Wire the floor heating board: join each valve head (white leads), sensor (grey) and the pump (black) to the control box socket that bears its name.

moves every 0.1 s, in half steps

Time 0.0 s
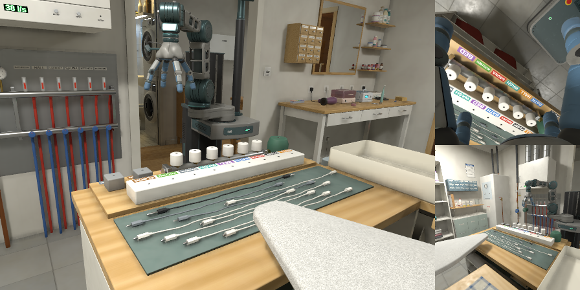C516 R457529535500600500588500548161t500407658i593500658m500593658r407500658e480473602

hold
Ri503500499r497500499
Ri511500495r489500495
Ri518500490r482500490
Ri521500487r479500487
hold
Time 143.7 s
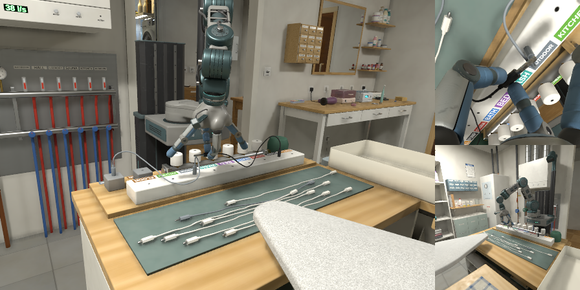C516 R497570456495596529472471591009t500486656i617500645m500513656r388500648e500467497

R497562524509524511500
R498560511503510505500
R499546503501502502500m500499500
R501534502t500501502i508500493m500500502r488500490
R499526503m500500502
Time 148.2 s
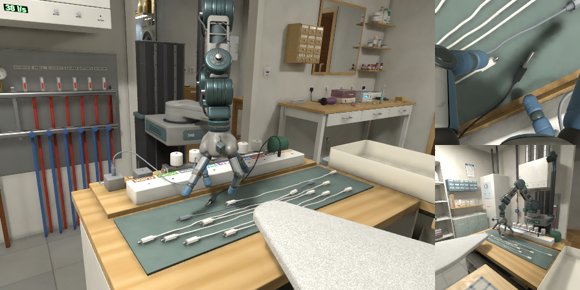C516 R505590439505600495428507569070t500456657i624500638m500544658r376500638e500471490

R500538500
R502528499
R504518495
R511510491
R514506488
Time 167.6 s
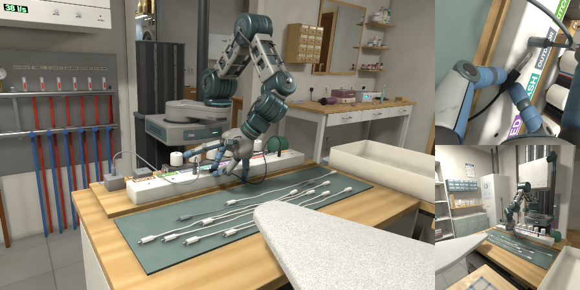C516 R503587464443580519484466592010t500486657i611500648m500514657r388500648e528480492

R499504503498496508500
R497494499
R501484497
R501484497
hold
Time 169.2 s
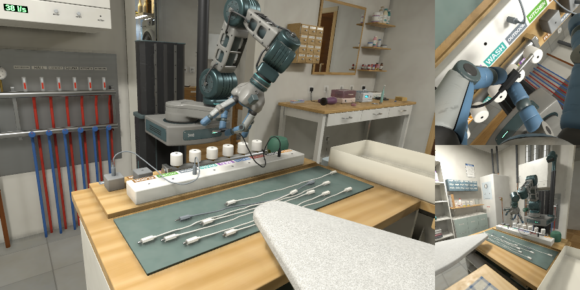C516 R511554472448585509441456568009t500486657i599500655m500513657r399500654e520464514

R538476549527432482500
R538482549525432483500
R538488549523432485500
R536492548521430488500
R536494548519430490500
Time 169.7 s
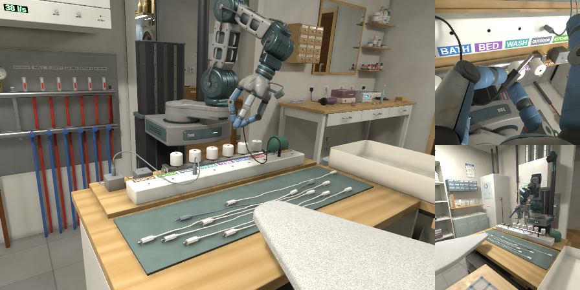C516 R521551485458590496410458508009t500486657i598500656m500513657r402500655e511460532

R538496549518430491500
R538496549517428493500
R536498548516428494500
R536500548512428497500
R536500548511426498500
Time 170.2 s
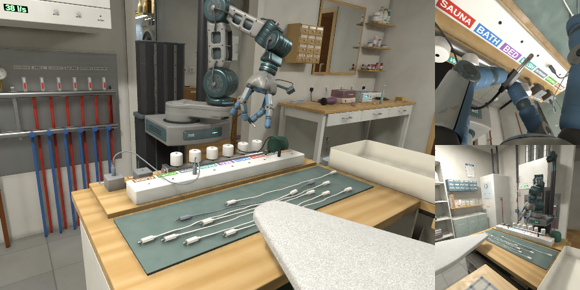C516 R531550497469594483425465444009t500486657i598500656m500513657r402500655e502459543

R538500549508426502500
R538502549507428503500
R536504548506428506500
R536504548504426507500
R536504548502426511500
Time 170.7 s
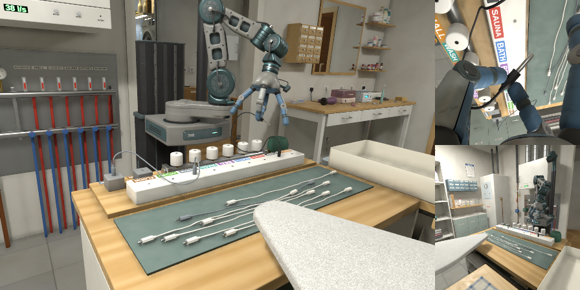C516 R542551510481594470479467408009t500486657i598500656m500513657r402500655e495460547

R538506549501428512500
R536506548499428513500
R536506548497428514500
R536506548496428515500
R538508549493428519500
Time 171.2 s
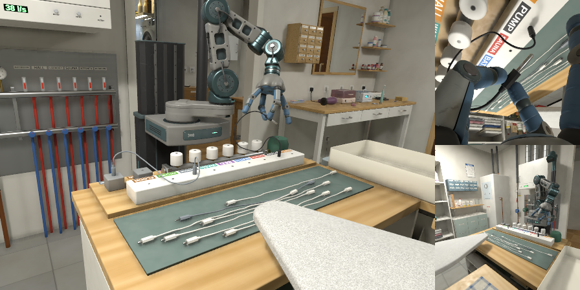C516 R552552522492591458545466418009t500486657i598500656m500513657r402500655e497460548

R538510549492430520500
R536510548490432521500
R535512549488432525500
R536512548486432526500
R538514549484432527500
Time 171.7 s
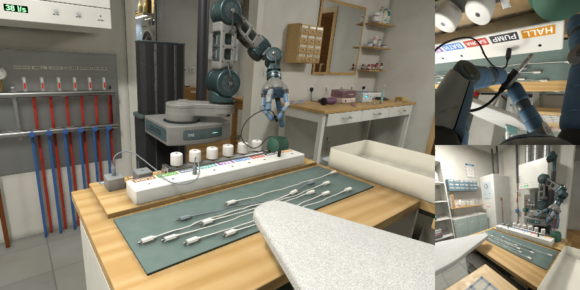C516 R562555535503585447591476466009t500486657i598500656m500513657r402500655e507459555

R538516549483434528500
R536524548481436529500
R534532544481440529500
R524542532486456522500
R513550520492474513500
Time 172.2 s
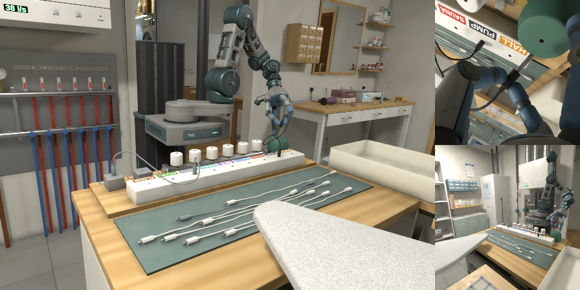C516 R571564545512577438599498517009t500486657i598500656m500513657r402500655e521461569

R507534510496488505500
R502512503
hold
hold
hold
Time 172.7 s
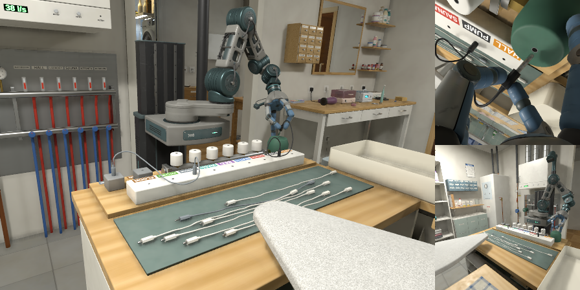C516 R571567546513577437598500520009t500486657i598500656m500513657r402500655e524463572

hold
hold
hold
hold
hold
R499506498t500506497m500491495
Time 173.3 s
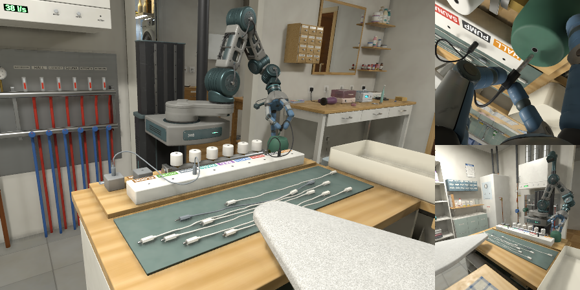C516 R571567546513577437598500520009t500486657i598500656m500513657r402500655e524463572

R499512498t500507497m500490495
R499514503
R499512506i499500500
R499508506
hold
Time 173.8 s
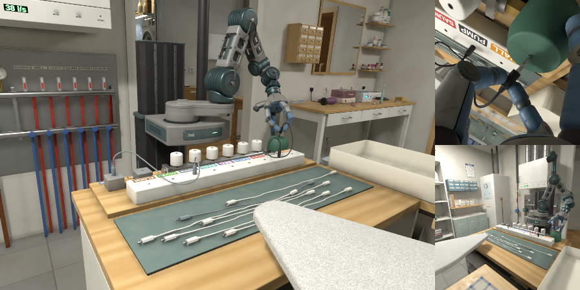C516 R571570547513577437598500520008t500486657i597500656m500513656r402500655e526464574

R499498506504498502500
R498496511509498503500
R496496512512500504500
R498498511512500504500
R499498513511500502500
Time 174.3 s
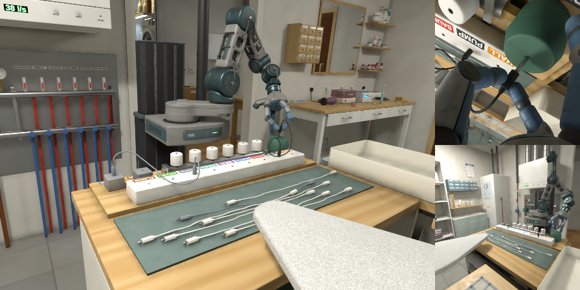C516 R570569549512581443598500520008t500486657i597500656m500513656r402500655e523462570

R499498513514500503500
R498498511514500503500
R499498510511500502500
R498500508507500503500
R499500503503500501500
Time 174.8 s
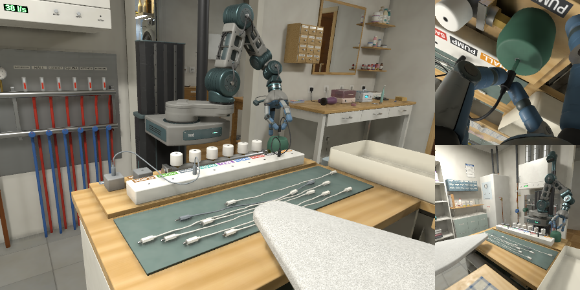C516 R570569552510586451598500520008t500486657i597500656m500513657r402500655e521461566

hold
hold
hold
hold
hold
R499500503t500513493i504500498m500481489r497500499
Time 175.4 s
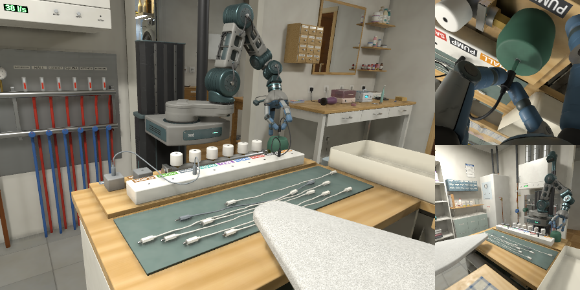C516 R570569552510587451598500520008t500486657i597500656m500513657r402500655e521461565

Rt500521487m500470479
R498504501t500523485i502500499m500466475r499500500
R499510498i499500501r501500501
R499512498r502500501
R500512500i498500501r502500501
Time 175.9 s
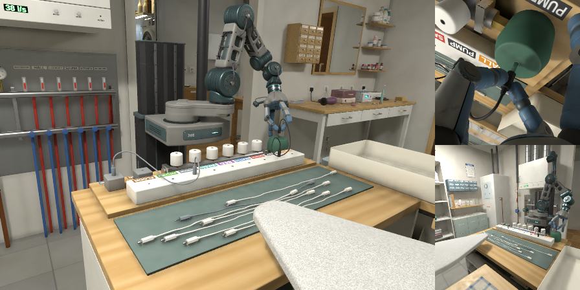C516 R570570552510587451598500520006t500488656i599500655m500513656r401500655e522461566

R500512500
R500514500
R499516498
R499514498
R500516500
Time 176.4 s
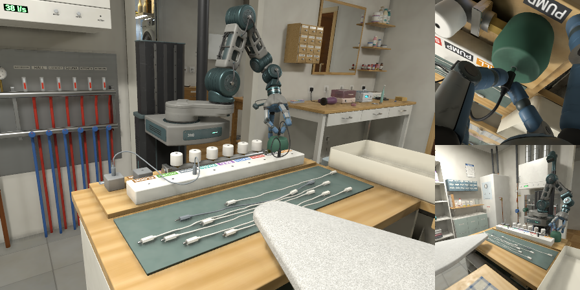C516 R570573552510586451598500520006t500488656i597500656m500513656r402500656e523462568

R500518500
R500522500
R499518498
R499514498
R500508500
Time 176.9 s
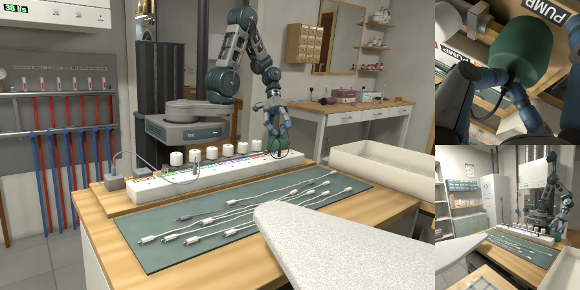C516 R570576552510586451598500520006t500488656i597500656m500513656r402500656e525463569

R500504500
R498500501
R498498501
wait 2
Rt500511494m500481489
Rt500501500m500500499
Rt500498500m500502500
R500500500t500497500m500503500
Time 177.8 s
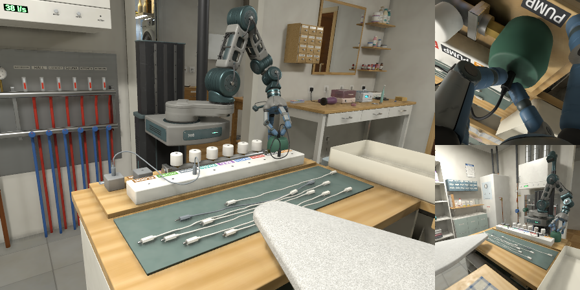C516 R570575552510587451598500520010t500486657i597500656m500515657r402500656e525463569

hold
hold
Rt500499500i505500498m500501500r495500498
Rt500498500i514500492m500502500r485500491
Rt500497501i515500491r485500491
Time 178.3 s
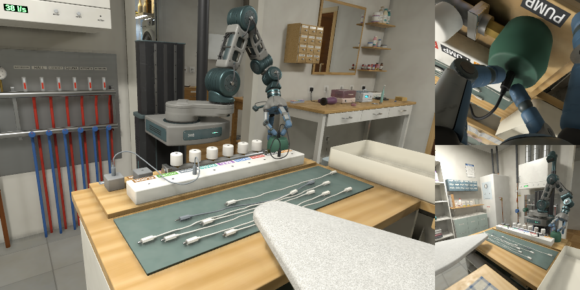C516 R570575552510587451598500520016t500483656i606500652m500518657r393500651e525463569

Ri514500491m500502501r487500491
R499480498t500498501i512500491r488500491
R499442498502502499500i510500492r490500492
R496416491508510497500i508500493r493500494
R490410478518520495500i505500496r496500496
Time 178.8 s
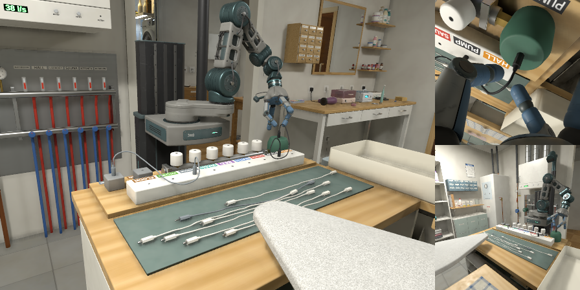C516 R569563551509588454599498516020t500481657i622500640m500519658r378500640e517460562

R486424464528532491500
R481446453535542491500
R479466447538548492500
R479480442536554493500
R475490440533560495500
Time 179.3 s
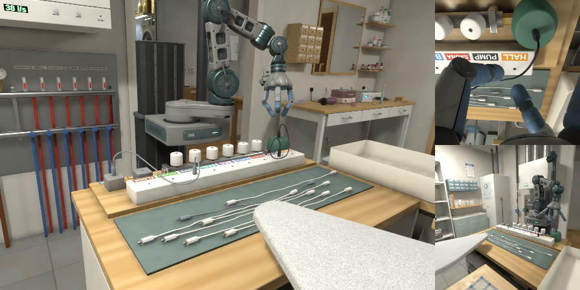C516 R564552539504598481596491473020t500481657i624500638m500520658r376500638e498460544

R472494437528564496500
R472498432524568496500
R471502431521570498500
R468508430514572500500
R468510430510574501500
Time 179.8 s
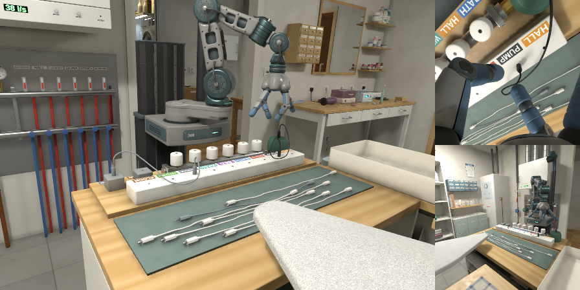C516 R556553522500600498560498420020t500481657i624500638m500520658r376500638e491460541

R468510430506574501500
R467512428503574501500
R467514428500574500500
R467516428500574500500
R468516430498574501500
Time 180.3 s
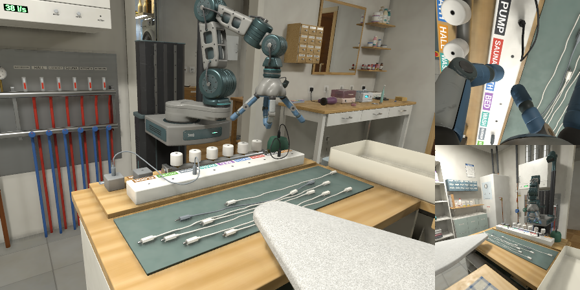C516 R547556503500600501495501400020t500481657i624500638m500520658r376500638e493460540

R468516430498574501500
R468516430497574499500
R467518428497576499500
R468520430498574501500
R468520430498574501500
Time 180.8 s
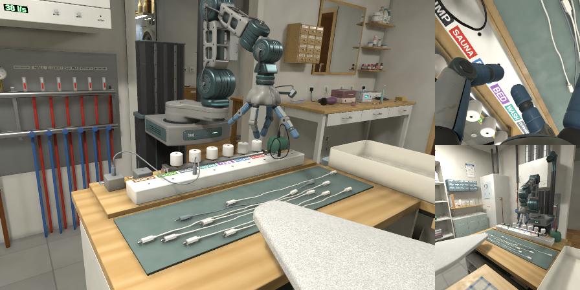C516 R539561484499600501432500426020t500481657i624500638m500520658r376500638e499459533

R468520430498574501500
R466520431500574500500
R468522430499574498500
R468522430497574499500
R468524430498574501500
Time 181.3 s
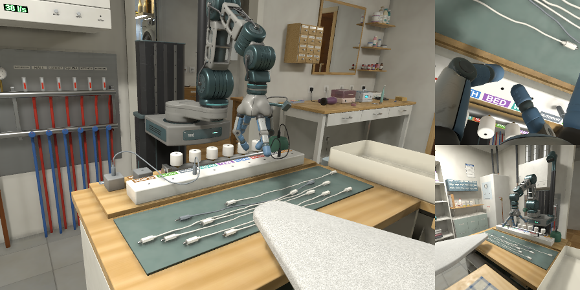C516 R530567466500600501401500487020t500481657i624500638m500520658r376500638e504460520

R468526430498572501500
R468528430497572499500
R466528431497574499500
R469532432498574501500
R469538432498572501500
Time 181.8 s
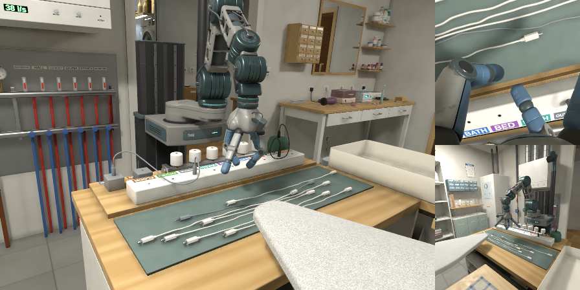C516 R521575447499600501415499552020t500481657i624500638m500520658r376500638e506464503

R470548436498568501500
R472562444499560498500
R481568457497544499500
R490568478497524499500
R498550494
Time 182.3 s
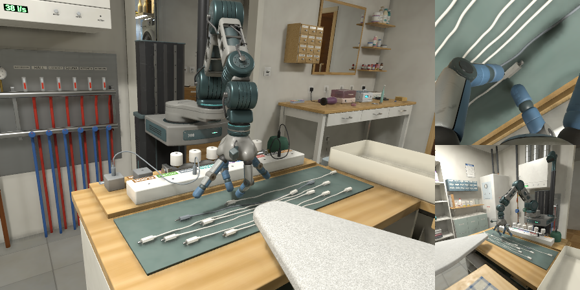C516 R516591436500600501443499582020t500481657i624500638m500519658r376500638e506473485

hold
R501504502
hold
R500500500500500500500
hold
R500502500
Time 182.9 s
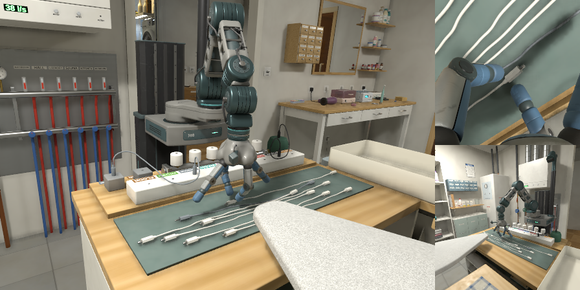C516 R516593436500600500442500582020t500481657i624500638m500519658r376500638e506475484

R498510504
R496520508
R494520506
R498514501
R504506495
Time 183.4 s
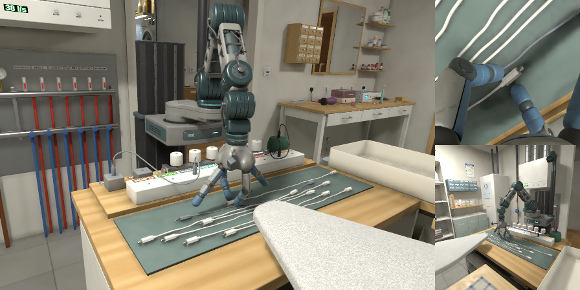C516 R515597437500600500442500582020t500481657i624500638m500519658r376500638e506476482

R506502491
R507500488
R506500491
R502502499
R496504508
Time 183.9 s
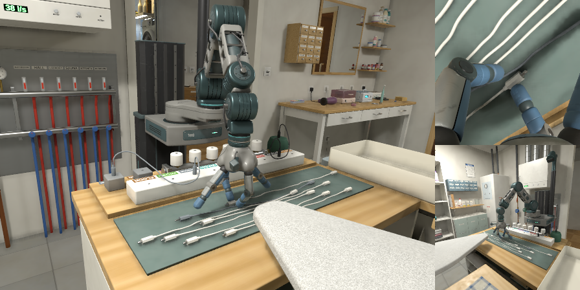C516 R517597435500600500442500582020t500481657i624500638m500519658r376500638e507477481

R496508508
R497510502
R500508500
R500504500
hold
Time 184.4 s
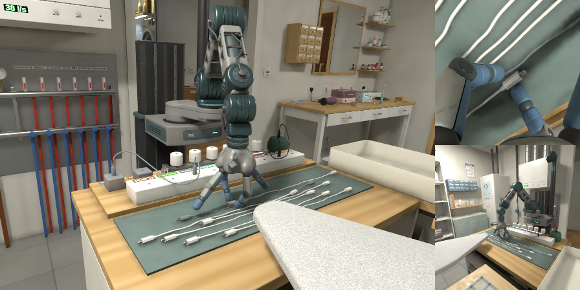C516 R516598436500600500442500582020t500481657i624500638m500519658r376500638e507477481

hold
R500500500
Rt500499500
R498498504
R496500505
hold
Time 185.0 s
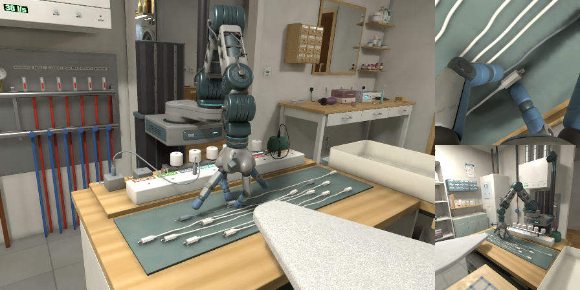C516 R516598437500600500442500582021t500480657i624500638m500519658r376500638e506477481

R498504501
hold
Rt500501500
hold
Rm500501500
hold
Rt500505500m500495500
Rm500495500
